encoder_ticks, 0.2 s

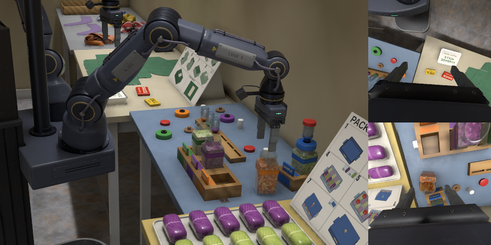R joints 34 31 0 64 -17 74 -14, 462 -550 160, 0 0 -100, 29 96 0, 76. L joints -21 -6 -10 107 -21 84 14, 328 256 286, 0 0 -100, 0 100 0, 110. Torso joints 501. Base. Camera -404 -1517 742, 48 79 -39, 86 -51 3
2439,2403,2045,2773,1857,2892,1884,76,1811,1976,1929,3263,1809,3000,2202,110,501,0,0,2048

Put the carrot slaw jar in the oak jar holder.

2437,2426,2026,2749,1870,2886,1963,76,1811,1976,1929,3263,1809,3001,2202,110,501,0,0,2048
